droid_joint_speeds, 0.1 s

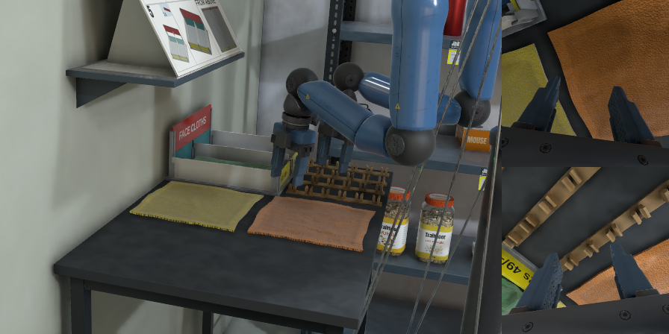R joints -38 -7 115 1 -103 -43, 334 -12 906, 6 6 -100, -99 15 -5, 58. L joints -14 -13 120 -4 -104 95, 360 160 906, 7 4 -100, -99 15 -7, 58. Torso joints 767. Base. Camera -458 1454 1395, 56 -78 -30, -80 -59 6

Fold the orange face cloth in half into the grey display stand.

[-0.26, 0.02, -0.16, -0.10, -0.01, -0.30, 0.39, 0.05, -0.46, 0.21, 0.06, 0.23, 0.47, 0.38, 0.000, 0.000, 0.000, 0.00]
